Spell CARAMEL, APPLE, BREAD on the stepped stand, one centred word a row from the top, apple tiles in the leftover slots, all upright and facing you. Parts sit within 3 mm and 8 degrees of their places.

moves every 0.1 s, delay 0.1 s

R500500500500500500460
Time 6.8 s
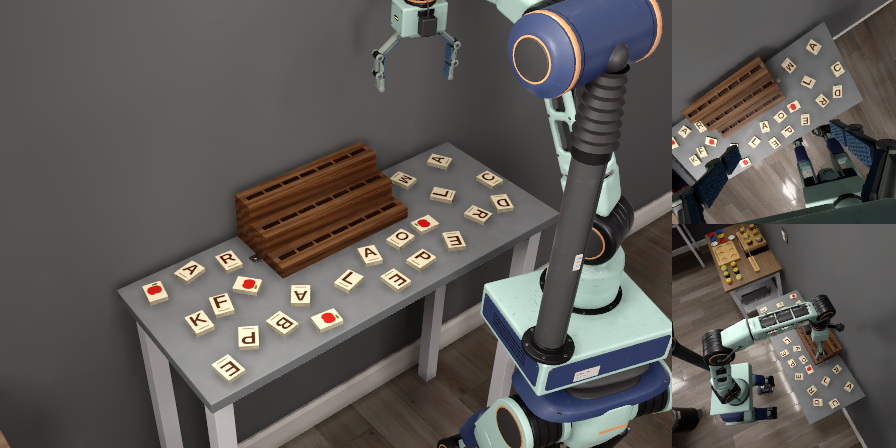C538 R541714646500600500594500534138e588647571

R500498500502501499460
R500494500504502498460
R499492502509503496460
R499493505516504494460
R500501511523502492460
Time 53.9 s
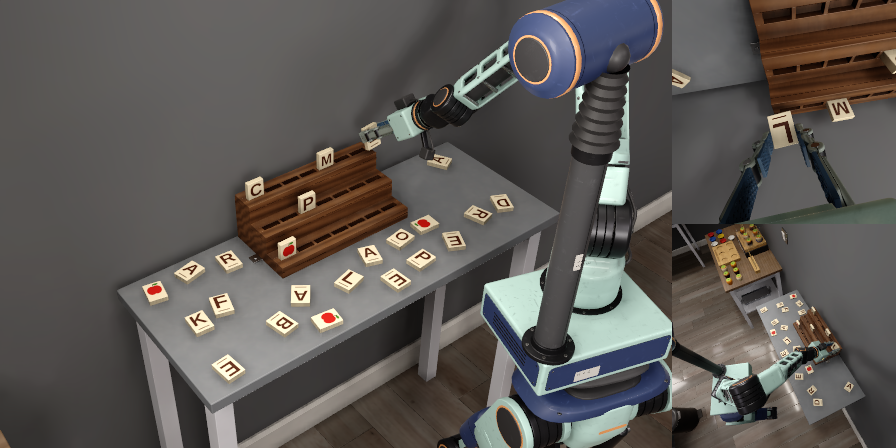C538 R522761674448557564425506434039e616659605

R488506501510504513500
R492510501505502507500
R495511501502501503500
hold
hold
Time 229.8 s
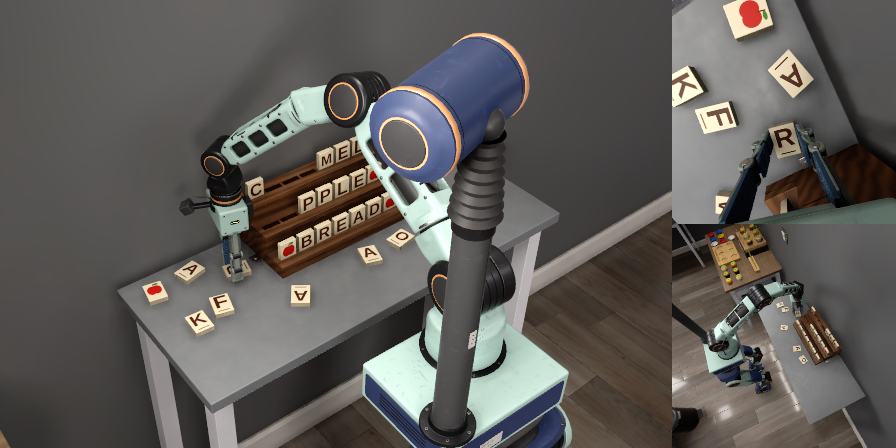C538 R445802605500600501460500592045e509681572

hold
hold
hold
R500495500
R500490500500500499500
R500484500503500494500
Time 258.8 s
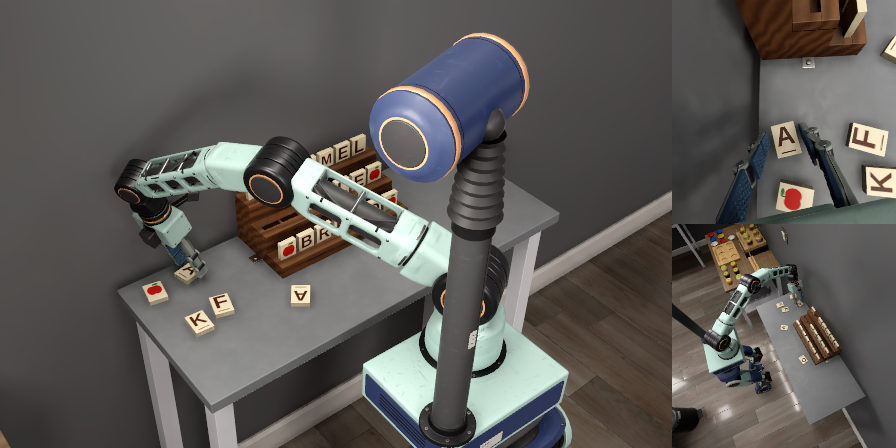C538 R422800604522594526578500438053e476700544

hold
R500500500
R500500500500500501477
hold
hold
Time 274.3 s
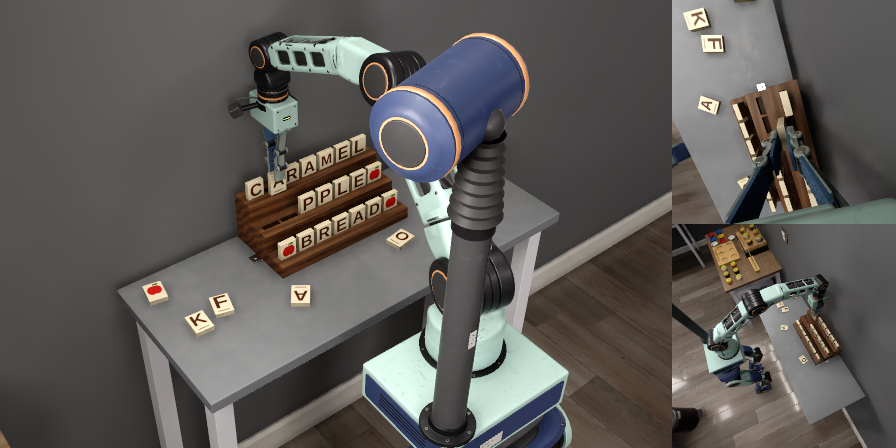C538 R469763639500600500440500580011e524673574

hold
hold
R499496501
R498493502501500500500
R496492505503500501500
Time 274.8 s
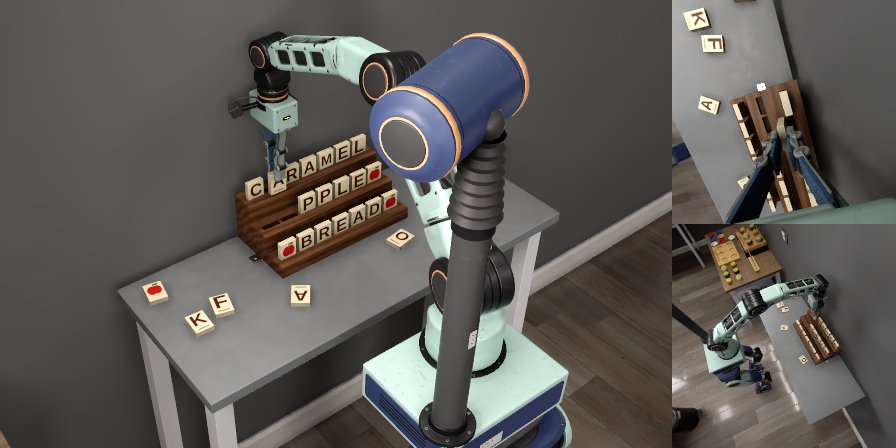C538 R468762639500600500440500580011e524673574

R495493507504500502500
R496495506503500502500
R497499503
R499500501
hold
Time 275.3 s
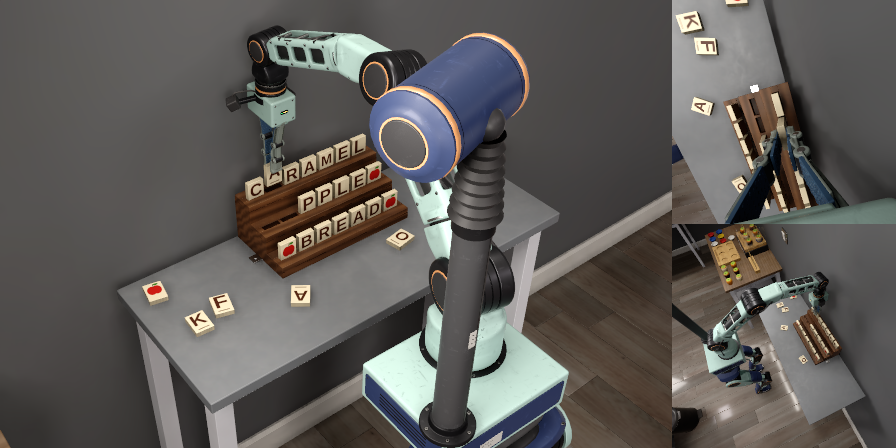C538 R466759641498600505440495580011e524672573

hold
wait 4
R500501501
R500502501
R500504500
R500505500
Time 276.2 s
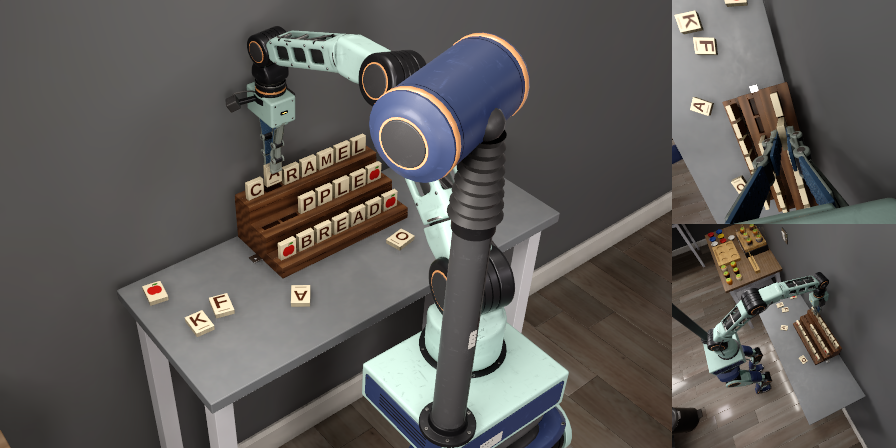C538 R466760642498600505440495580011e524672573

R500505500
R500504500500499501500
R500504500
R500504500
R499506500
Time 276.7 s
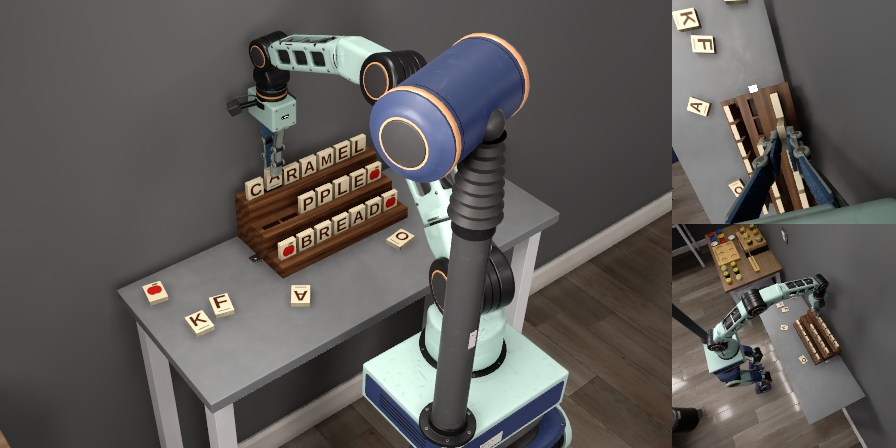C538 R466762642497600505439494579011e524672574

R500505500
R500505500
R500504500
R500505500
R500505500
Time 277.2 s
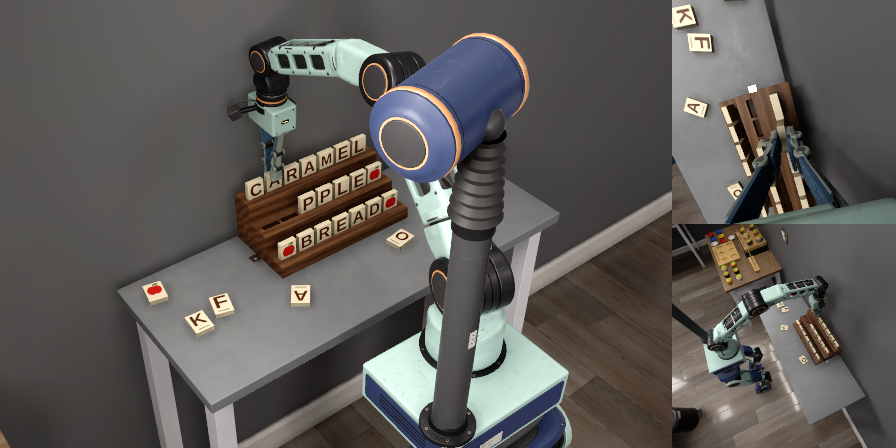C538 R466765642497600505439495579011e524673574

R500504500
hold
hold
R500501500500500500511
hold
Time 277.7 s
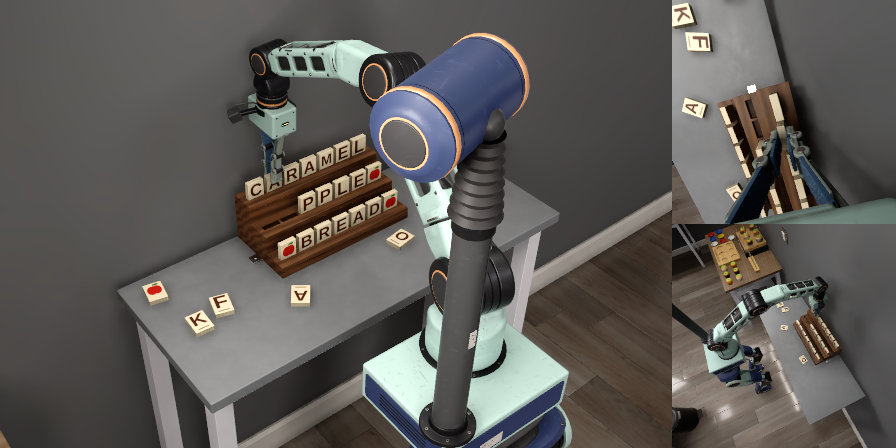C538 R466766642497600505439494579011e524673575

hold
hold
hold
hold
R500494500
R500487499500501500500
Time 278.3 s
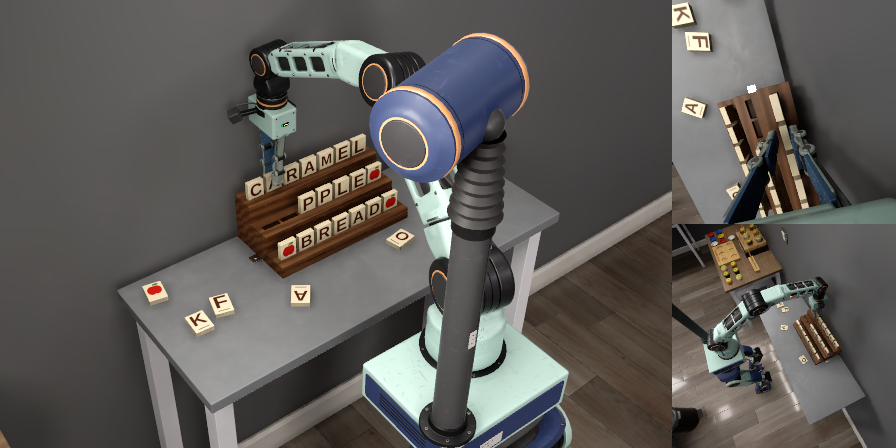C538 R466766642497600505439495579022e524673575

R499478493499505500500
R497472484499510500531
R489475472499521500500
R480483462499530500500
R471494457498532500500
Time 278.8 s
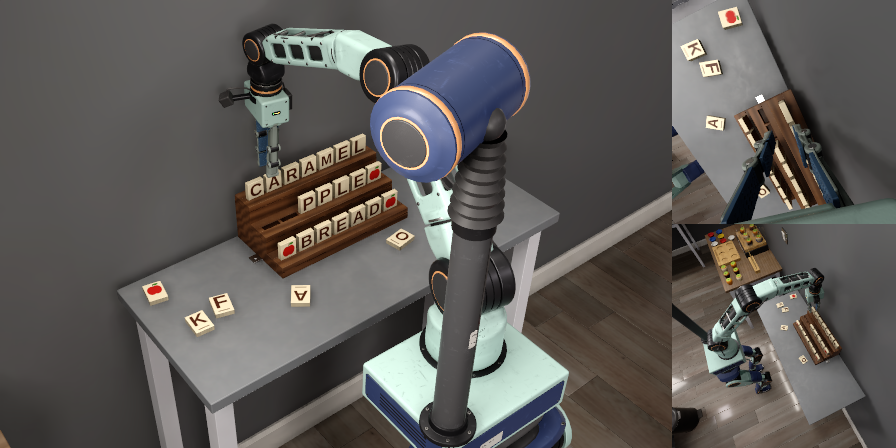C538 R463755633497600504460495592039e524667569

R467503458498530500500
R463510458498528500500
R462514460498526500500
R461519462498525500500
R460522465499524500500
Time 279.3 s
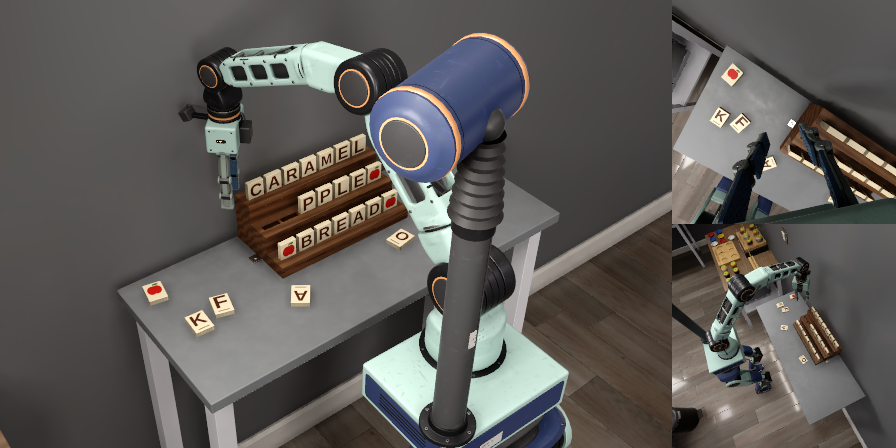C538 R444758610499600502513498599053e514665558

R459525468499523500500
R459527470499523501500
R459530473499525501500
R460532477499526500500
R461536480499528500500
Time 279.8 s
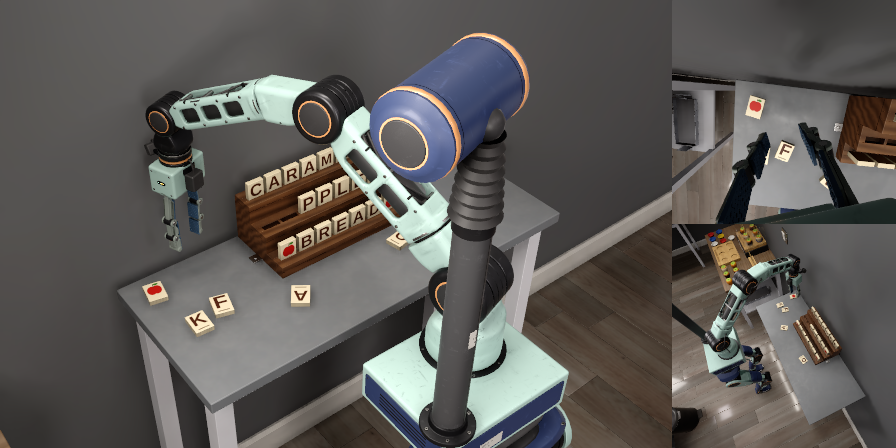C538 R422773594499600501555499583053e497675553

R464538485500530500500
R471535492500527501500
R479531498500521501500
R488524502500513501500
R495516503500506501500
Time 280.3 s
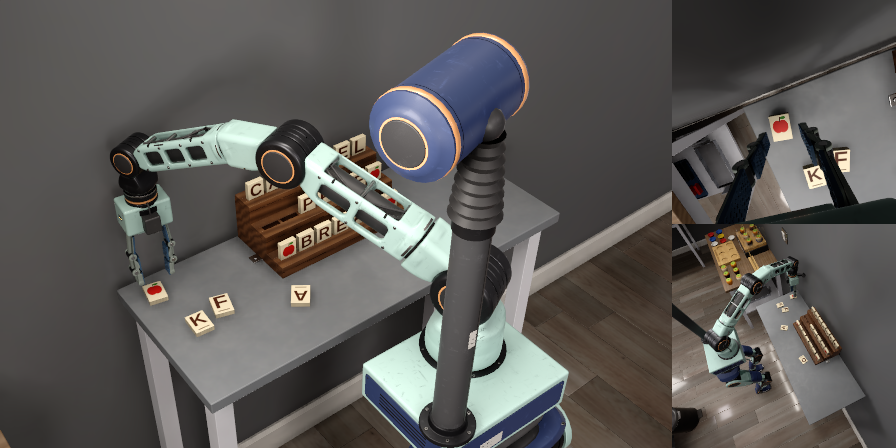C538 R406791588501600500587500550053e481694550

R499506501
R500501501
hold
R500500500
hold
hold
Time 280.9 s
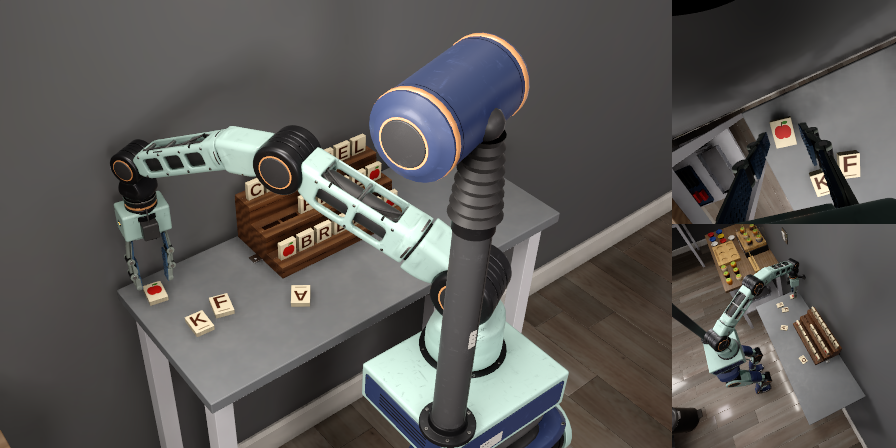C538 R405794589500600500588500548053e480698551

hold
R499506500500502500500
R497512500500503499500
R497515500500502499500
R499515500
R500510500
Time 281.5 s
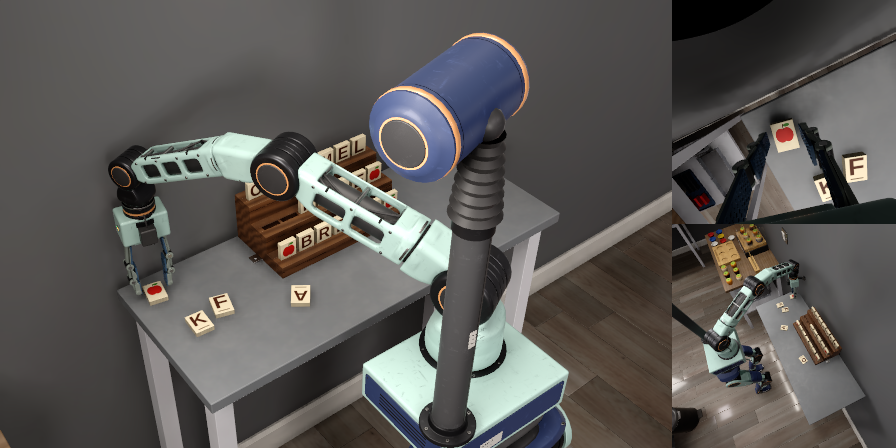C538 R405797589500600500589500545053e479701551

R500506500
R500503500
hold
hold
R500500500500500500477
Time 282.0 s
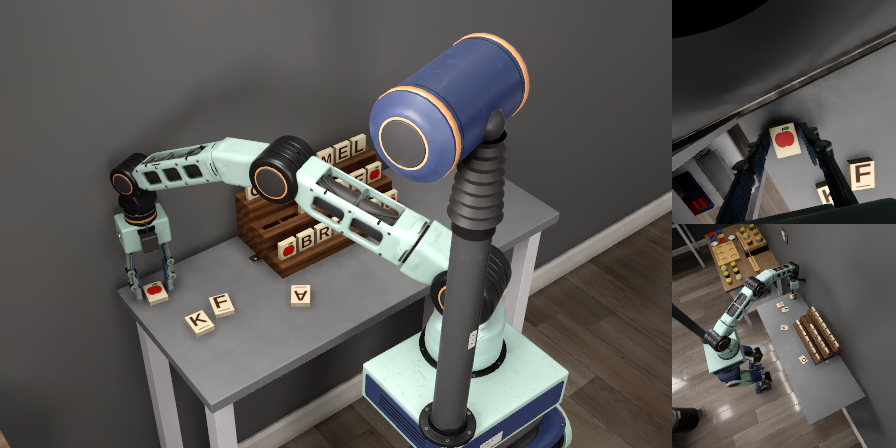C538 R405802589500600500589500545053e478703551

R500500500
hold
hold
hold
hold
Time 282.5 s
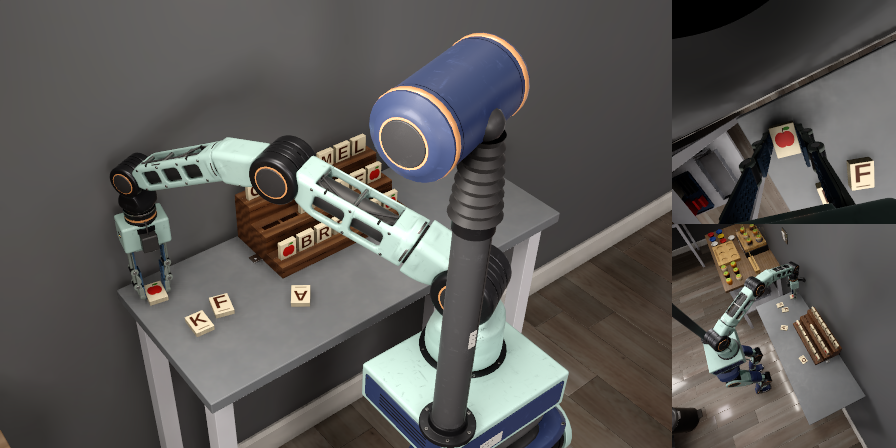C538 R405802589500600500589500545039e478703551

hold
hold
R500494500
R500489500500502500500
R502486498500511500500
R504486496500522500500
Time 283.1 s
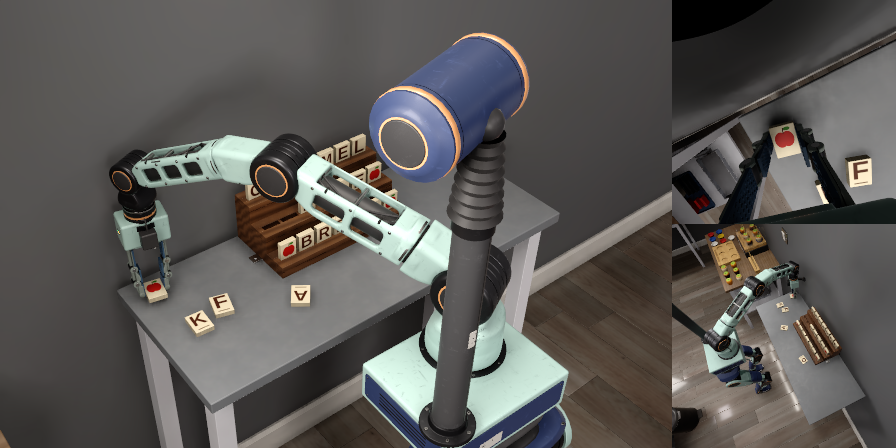C538 R404800589500600500589500545039e478702551

R506488494500532500500
R508492492500539499500
R509496491500542499500
R510499489500543499500
R510502490500542499500
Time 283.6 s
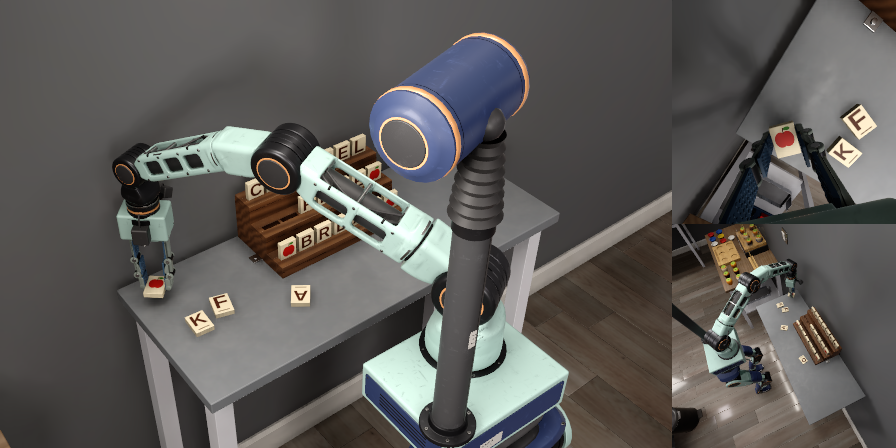C538 R408794585500600500599500485039e480693545

R509506492500541499500
R506509494500536500500
R504510497501529500500
R502511498501518500500
R501512499500507500500
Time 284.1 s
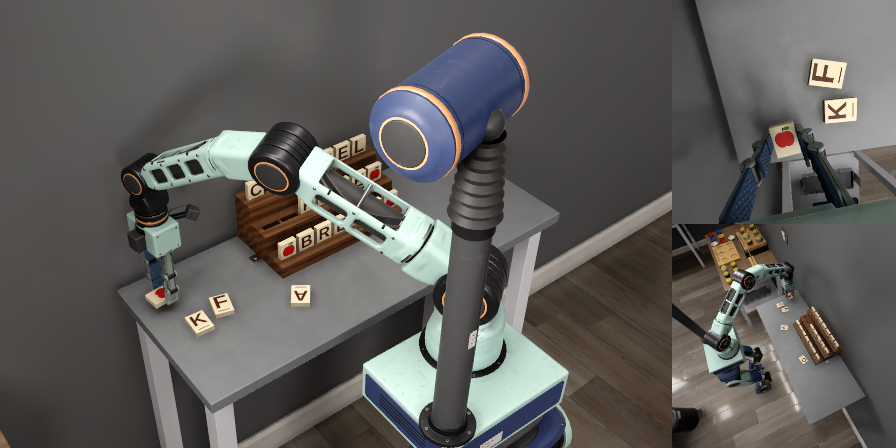C538 R412797581500600500565500424039e479690539

R500507500500502500500
hold
R500500500500500500500
hold
hold
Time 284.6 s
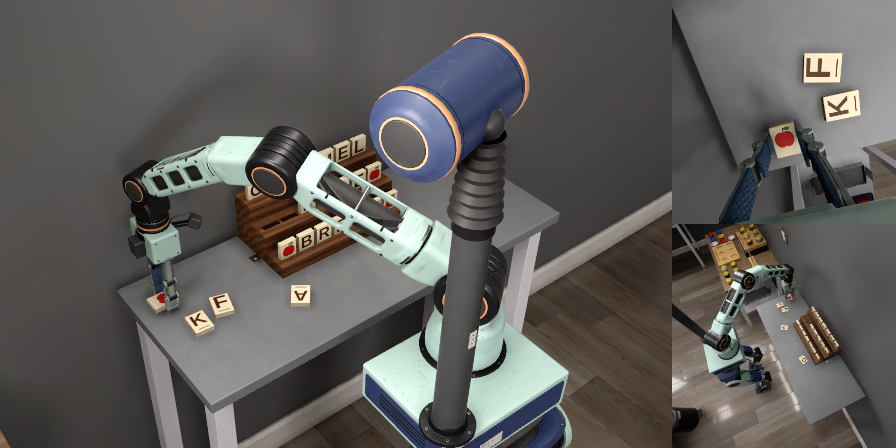C538 R412800581500600500560500420039e478691539

hold
R500501500
R500503500
R499504499500501500500
R499503499
R500500500500500500500
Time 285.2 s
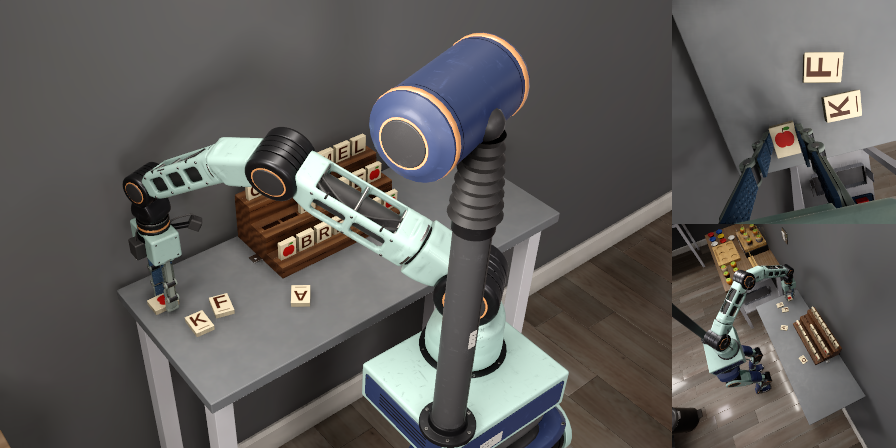C538 R412801581500600500560500420039e478692539

hold
hold
hold
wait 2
R500500500500500500514
hold
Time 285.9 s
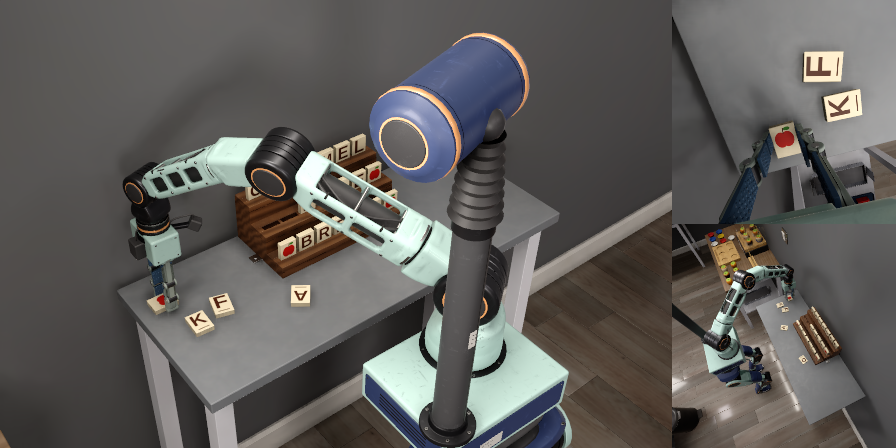C538 R412801581500600500559500420039e478692539

hold
hold
hold
hold
R500495500
R500489500499500501500
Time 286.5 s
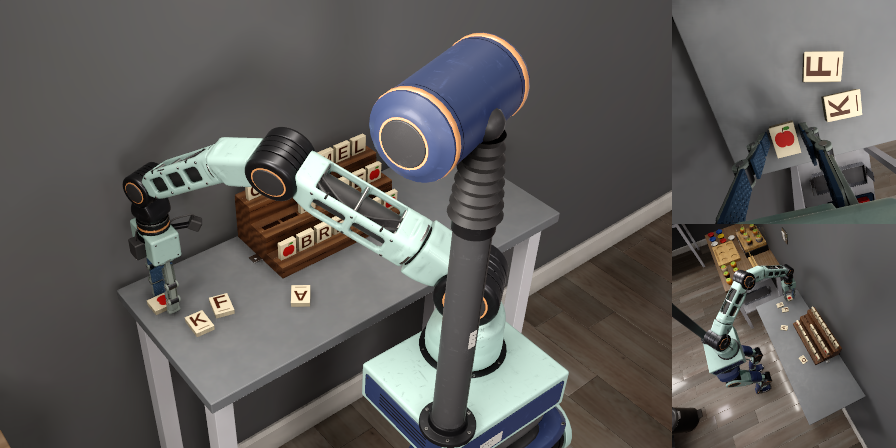C538 R412801581500600500559500420053e478692539

R501483501496500506500
R503480502491499511500
R505479503486499517500
R505481503483499521500
R506485504481499524500
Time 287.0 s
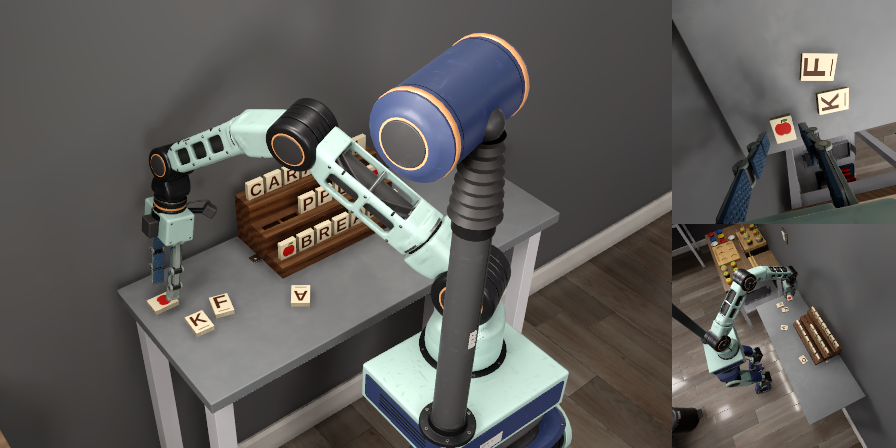C538 R413792582481597485560499420053e487682546

R505491504481499524500
R504500504484499521500
R503507503487500517500
R501511501492500510500
R500511500497500505500
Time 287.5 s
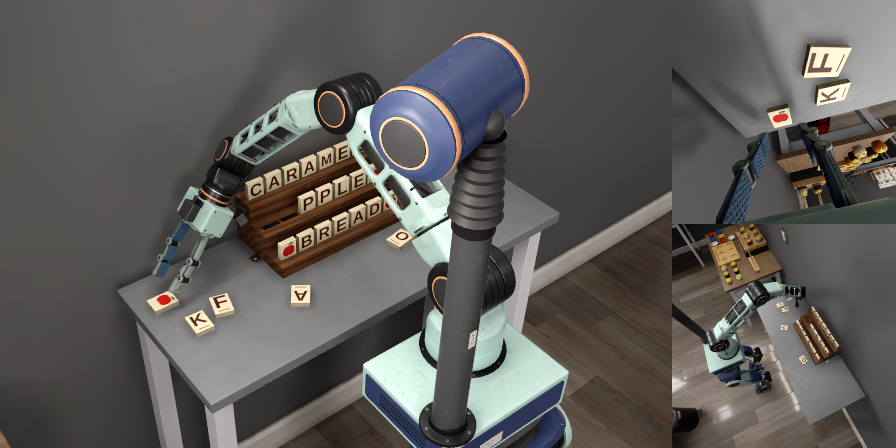C538 R416791584449576460561500421053e505682569

R500507499499500502500
hold
hold
hold
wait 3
R498506500500501499500
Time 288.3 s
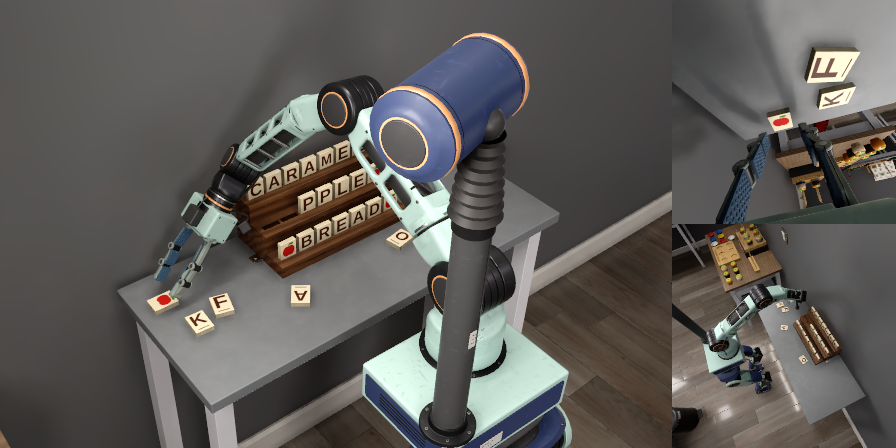C538 R416794584447574459562500421053e506685573

R497512500500503499500
R498516499
R500515499
R500512500
R500507501
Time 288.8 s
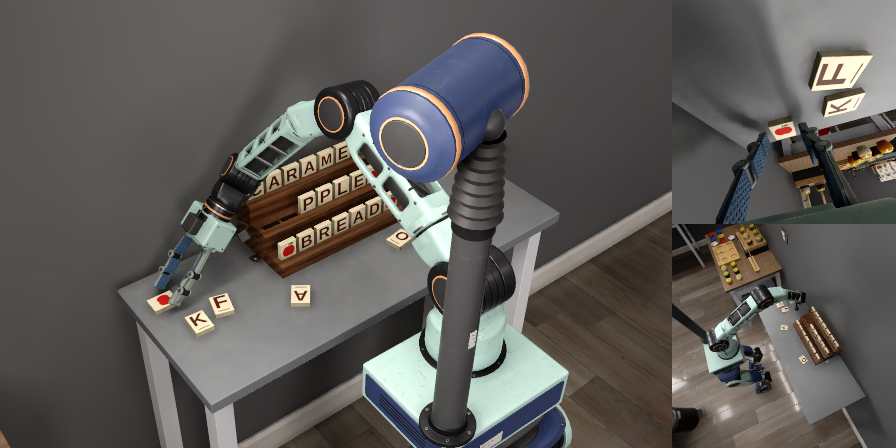C538 R415800583447575460560500420053e505688574

R500503500
hold
R500500500500500500477
hold
hold
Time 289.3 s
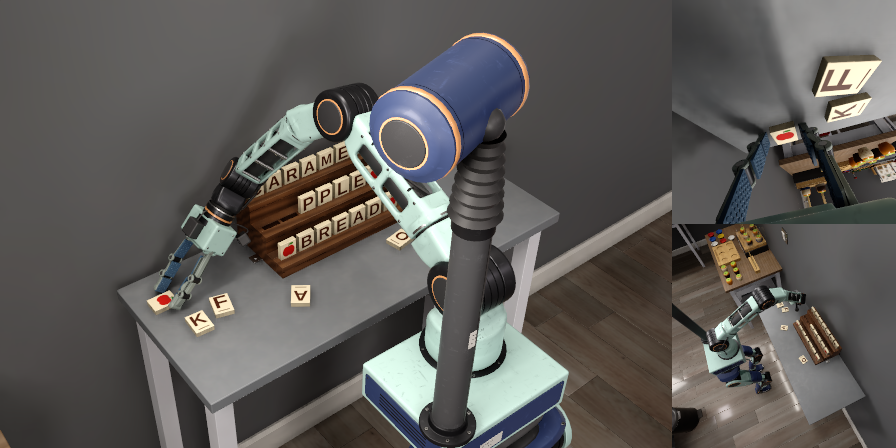C538 R415801583447575460560500420053e505689575

hold
hold
hold
hold
hold
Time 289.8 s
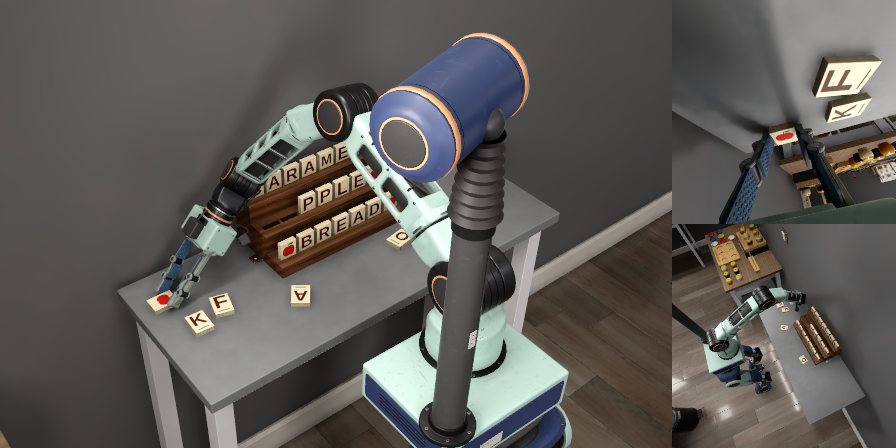C538 R415801584447575460560500420039e505689575

R500494500
R501487500501500501500
R506477503507497503500
R512472507514493505500
R520471512524488507500
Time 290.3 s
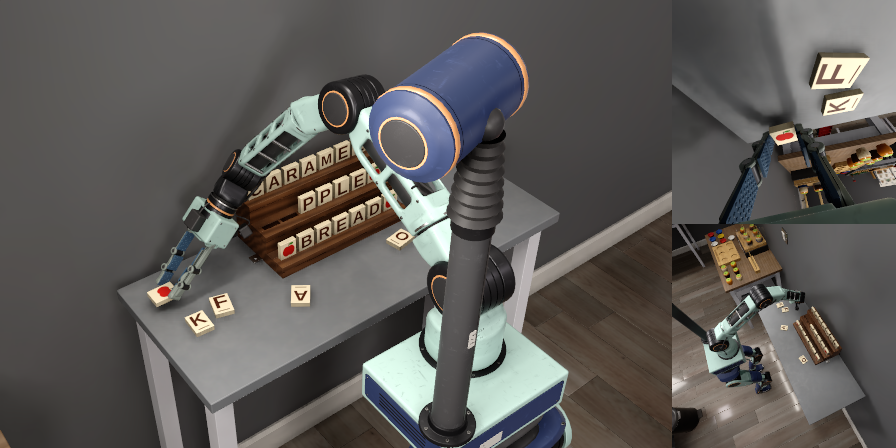C538 R417794585445576464562508422039e507684573

R527475515532485507500
R534476519535483506500
R539477523535482504500
R541479526534482502500
R542480527532483499500
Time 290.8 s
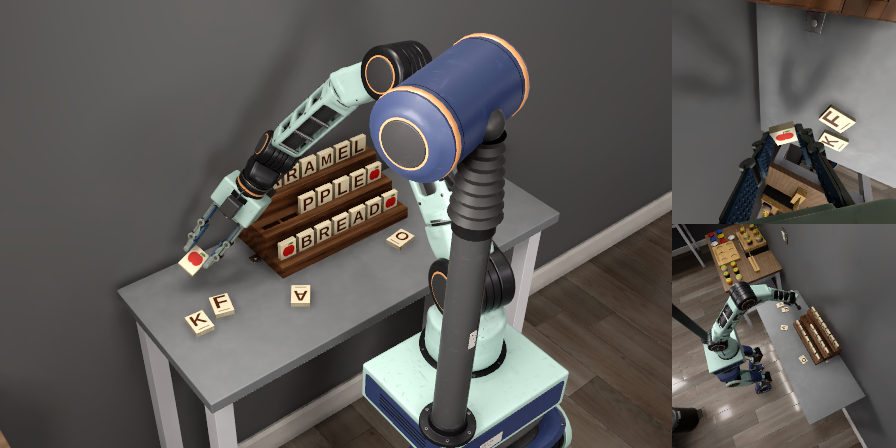C538 R434781595443582496576552462039e524664564

R544481528533483497500
R543483528533483495500
R541486528533483492500
R539489527534483489500
R533493523535483487500
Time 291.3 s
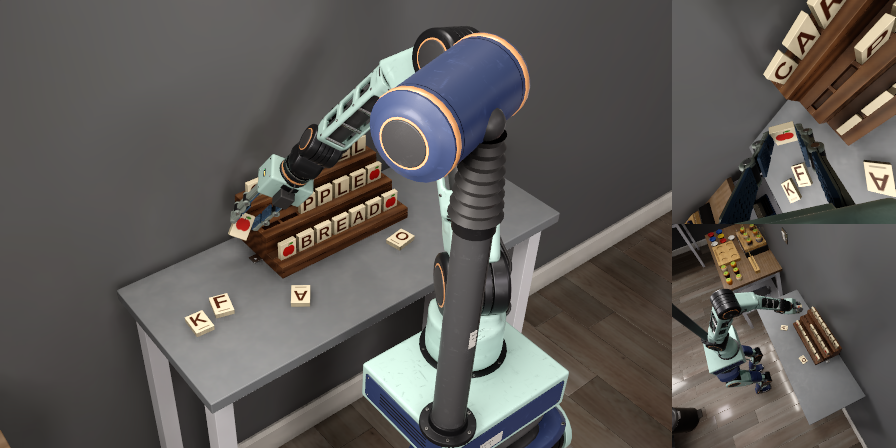C538 R455772608445580526584552517039e544653557

R527497519534484485500
R519502515530487484500
R511506511525490486500
R505510507515494491500
R501512505506498495500
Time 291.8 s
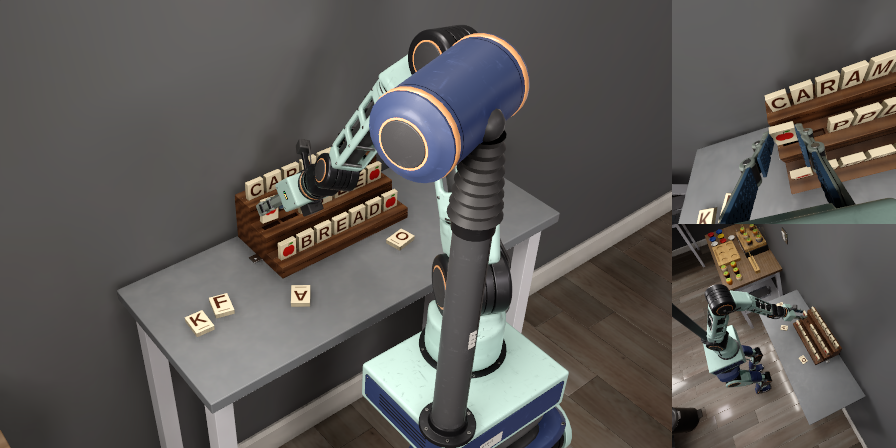C538 R468772618454568557580503560039e542651552

R499508502
R499503500500500500500
hold
hold
hold
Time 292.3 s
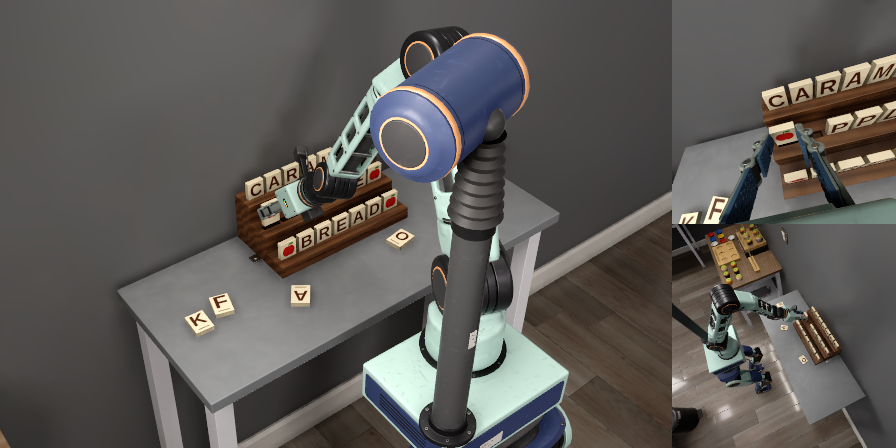C538 R468774619455567559580500561039e539653554

R500500500
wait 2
R500501500
R500502500501500500500
R500503500e500503505
R500504500e500503506
R501505500e499503505
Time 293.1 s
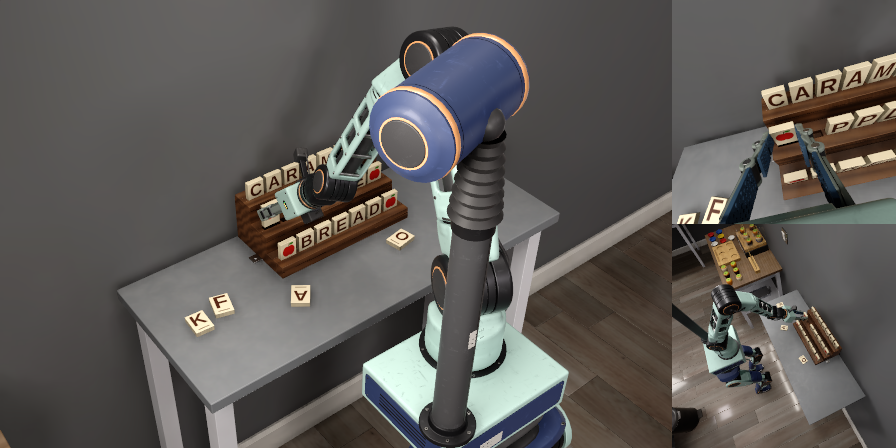C538 R468775619455567559580499561039e539653555

R500505500e499503505
R500505500e499504505
R500504500e498503504
R500504500e498503504
R500505500e498504505
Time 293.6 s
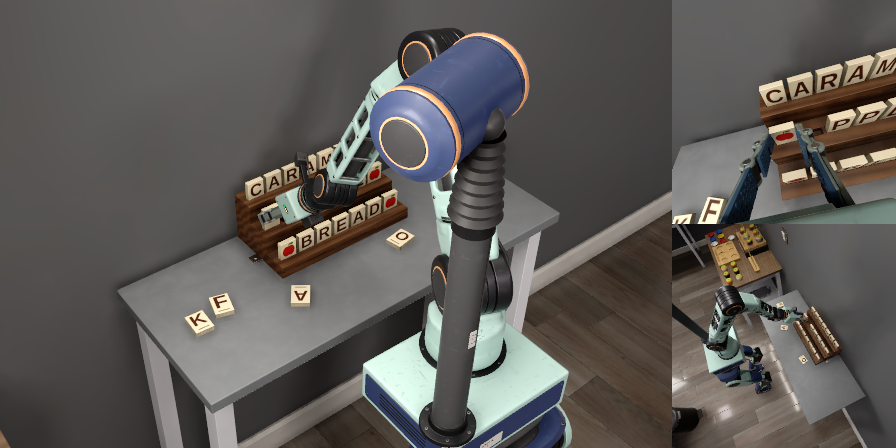C538 R468778619455567559579500561039e539655558

R500505500e499504505
R500505500e499504505
R500504500e499503503
Re499502502
hold
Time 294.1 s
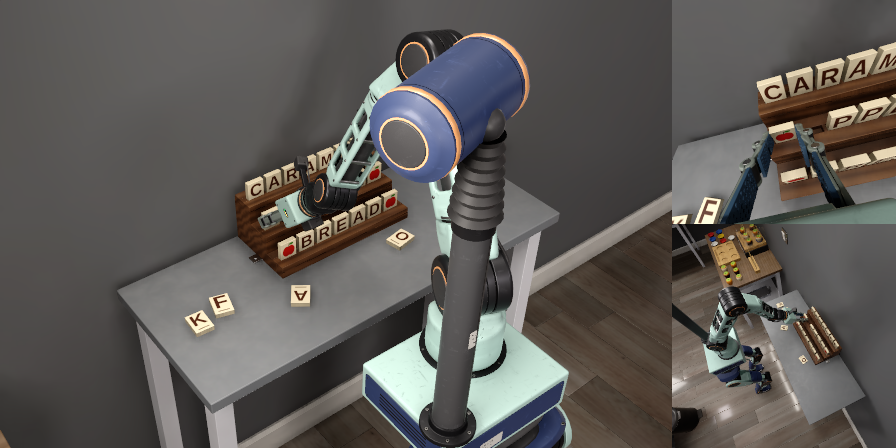C538 R468780619455567560580500561039e538656560

hold
hold
R500501500500501499514
hold
R500501500500500500500
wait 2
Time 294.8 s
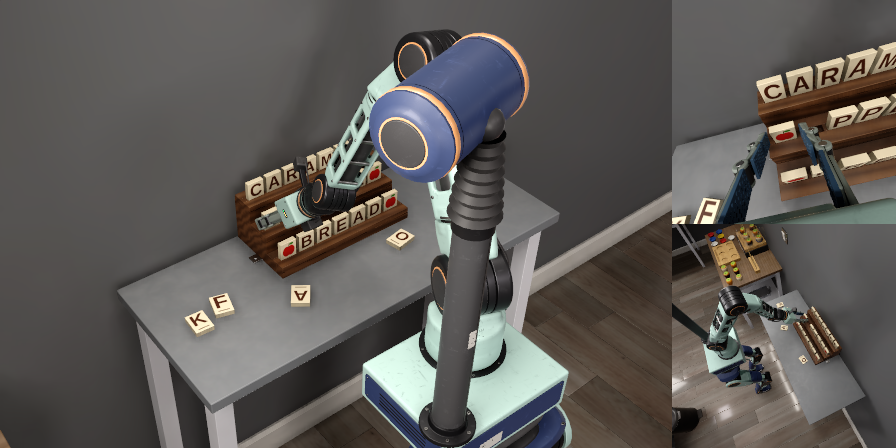C538 R468780619456567560580499560053e537656560

hold
hold
hold
R503495497
R506490493500499500500
R509485488499494498500
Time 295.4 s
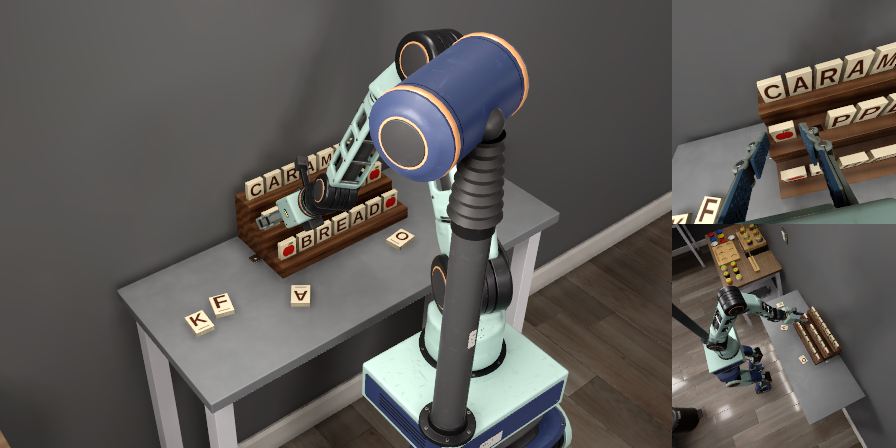C538 R469779618455567560580499560053e538656559

R511484484498488496500
R510487485497481494500
R509493487496473491500
R508498489495467486500
R509500489496464483500
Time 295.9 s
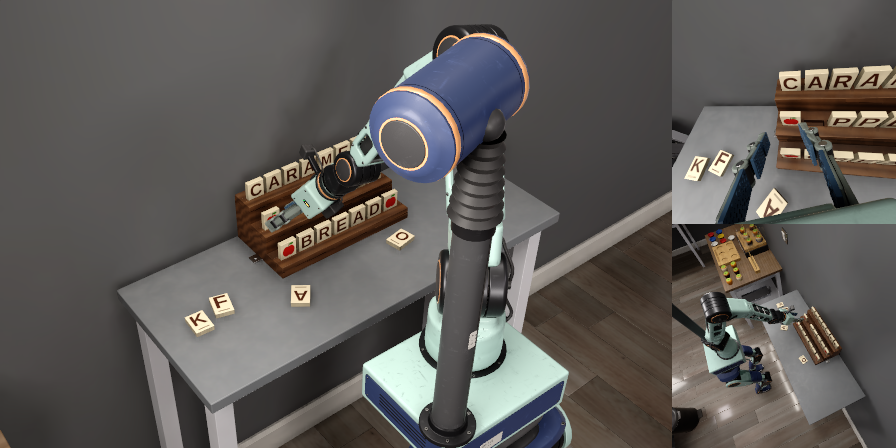C538 R474773611448573543560496580053e551650552

R508501487498462481500
R507502484499462479500
R505506480501462477500
R504509478504463476500
R504512477507464475500
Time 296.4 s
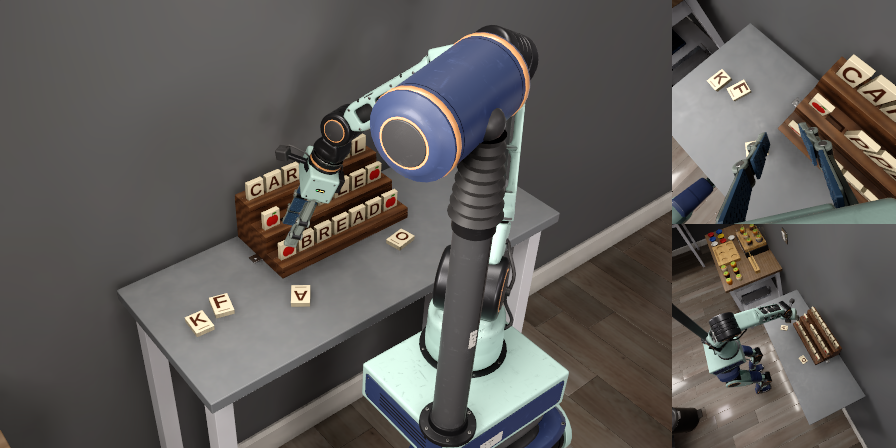C538 R478775601467594506484488598053e565657563

R504513476510465476500
R503514476513466476500
R504514476516466477500
R503514478518467479500
R504515479520467481500
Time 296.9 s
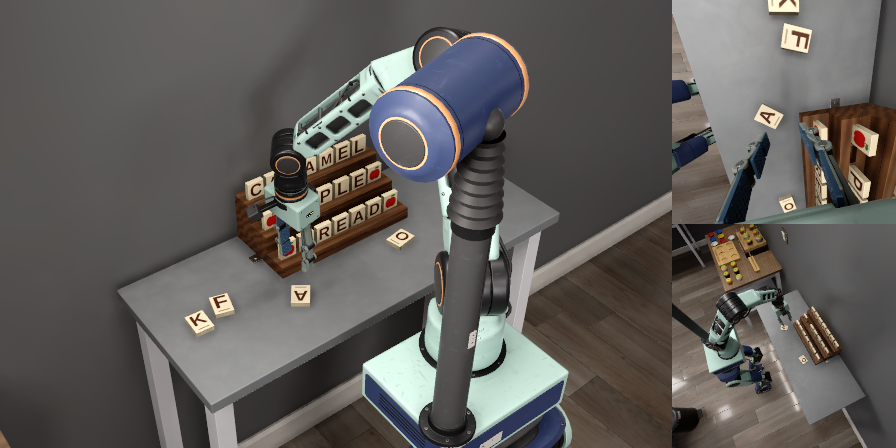C538 R480782590502599516428490569053e544656562

R504515482522468484500e460501484
R504514484523468487500e461505487
R504513488521472491500e464509493
R503513491518476494500e466513498
R502513494512484497500e474515503
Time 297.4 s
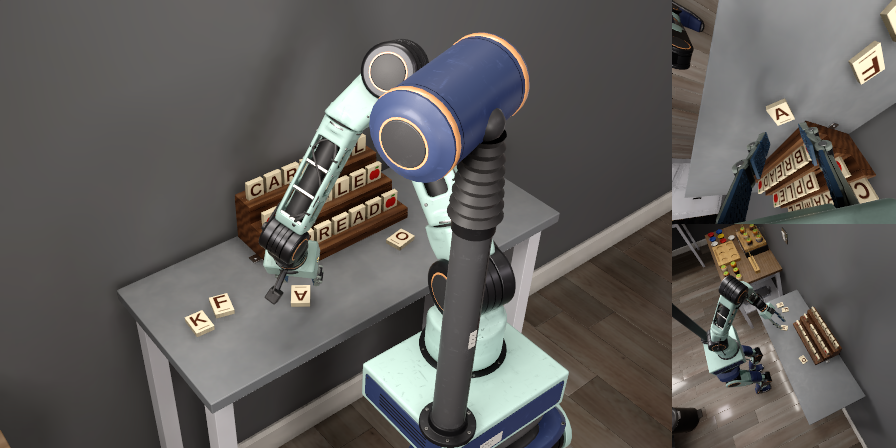C538 R483790581505580560401498510053e523658555

R500512497506492499500
R500508499
hold
R500500500500500500500
R500500500
hold
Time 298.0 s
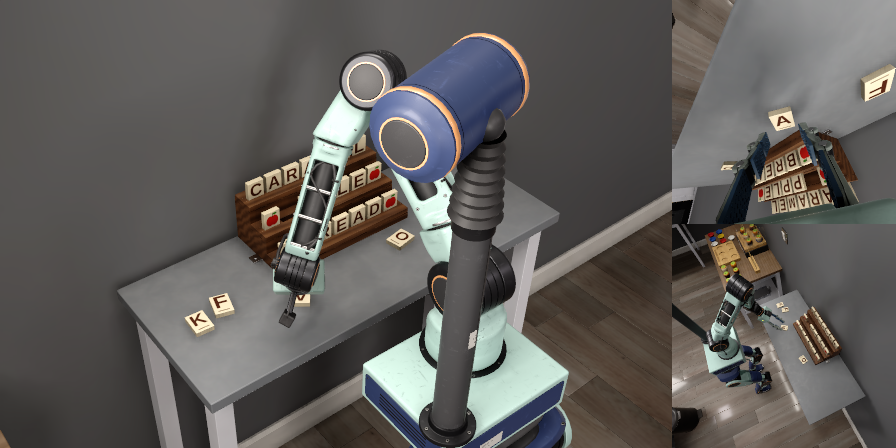C538 R483794580499574567400500499053e515663557

hold
hold
R499506500
R499512499
R499515500500500499500
R500514500
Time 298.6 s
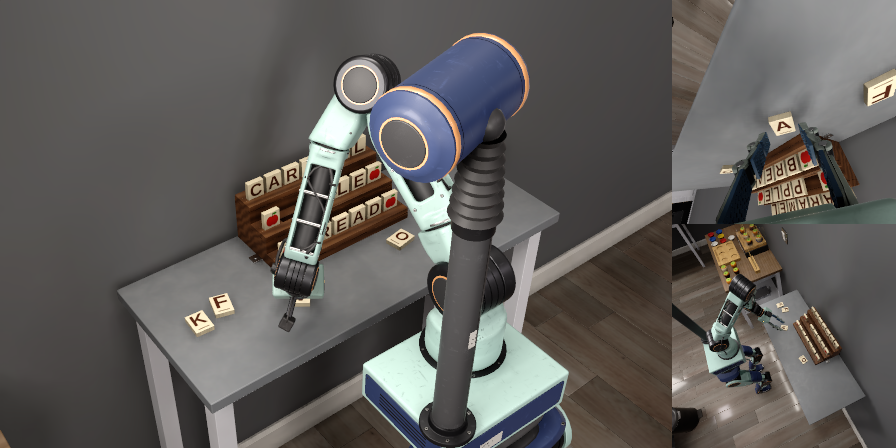C538 R483797580499574567400500499053e512666558

R500511499
R500507500
hold
hold
R500500500500500500477
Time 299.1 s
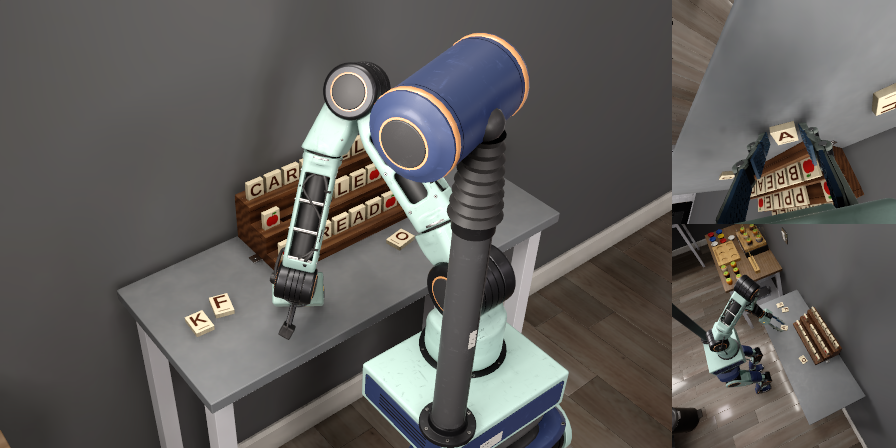C538 R483801580500574567400501499053e508670561

hold
hold
hold
hold
hold
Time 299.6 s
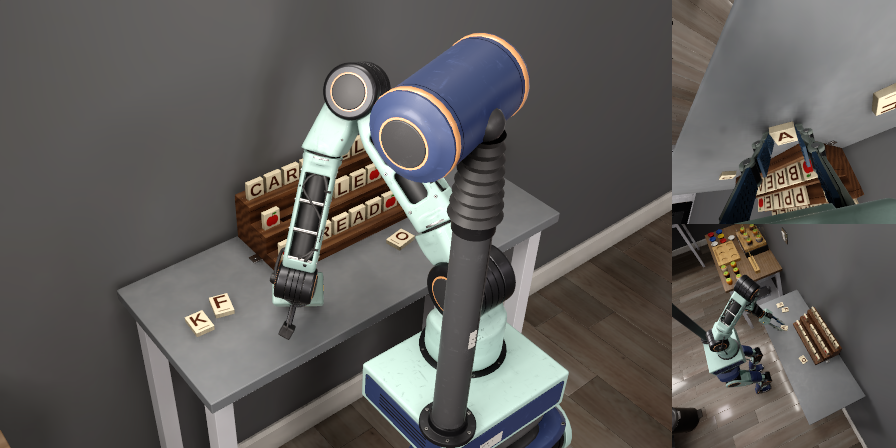C538 R483801580500574567400501499039e508670561

hold
hold
R500494500
R500487501499501500500
R499479504496506500500
R498475508493513500500
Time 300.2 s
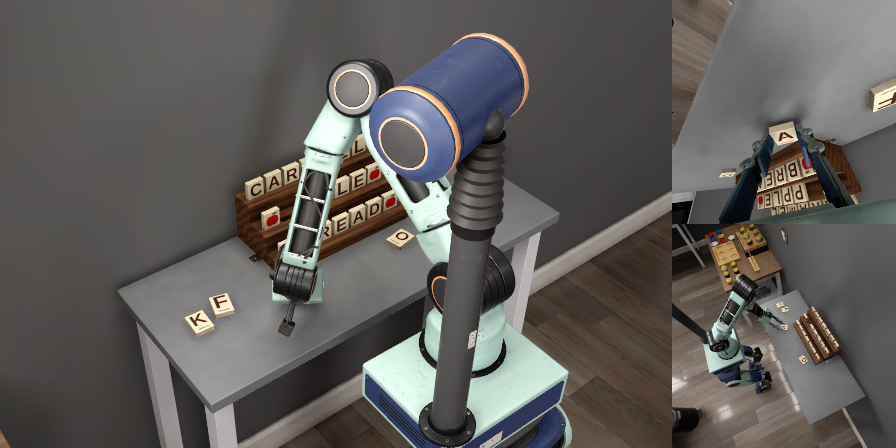C538 R483799580500574567400501499039e511668559

R497474514488523501500e532481498
R496476518484531504500e531490508
R496478523482536508500
R497480526484537511500
R498479530486539514500
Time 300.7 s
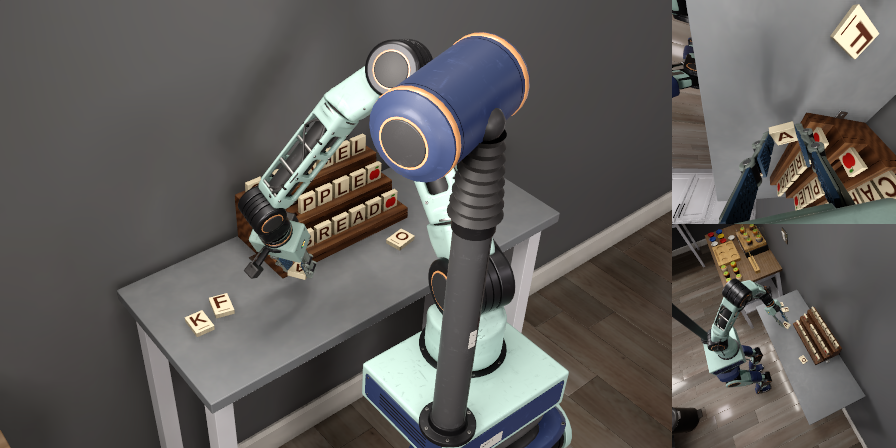C538 R481786588520588542410500543039e527659560

R499480531488539516500
R501481531490538519500
R501482531493538521500e535497505
R502483530496537523500
R502486529498537524500
